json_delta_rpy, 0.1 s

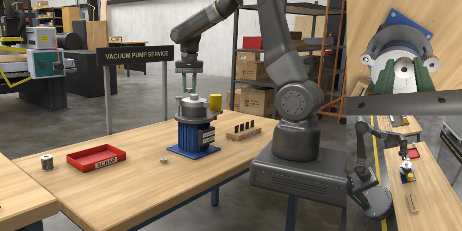R 519 -128 286, 0 -1 -100, 93 36 -1, 27. Base. Camera -97 1036 514, 50 -83 -25, -86 -51 0

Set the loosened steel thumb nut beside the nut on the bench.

{"arm": {"position": {"x": -3.7, "y": 18.9, "z": -11.2}, "rotation": {"roll": -0.1, "pitch": 0.1, "yaw": -8.0}, "grip": 0.17}}
